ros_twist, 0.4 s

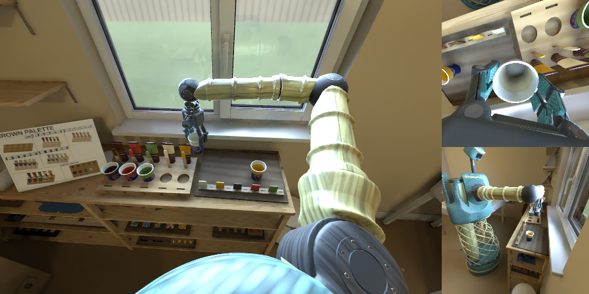R 684 -328 247, -1 -1 -100, 95 31 -1, 70. Base. Head -37 42. Camera 118 -51 747, 60 -44 -67, -60 -80 0

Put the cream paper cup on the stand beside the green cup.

twist: {linear: {x: 0.054, y: 0.220, z: 0.053}, angular: {x: 0.00, y: 0.00, z: -0.57}}
gripper: {position: 0.070}
cmd_vel: {linear: {x: 0.000, y: 0.000}, angular: {z: 0.000}}
head: {pan: 0.00, tilt: 0.00}
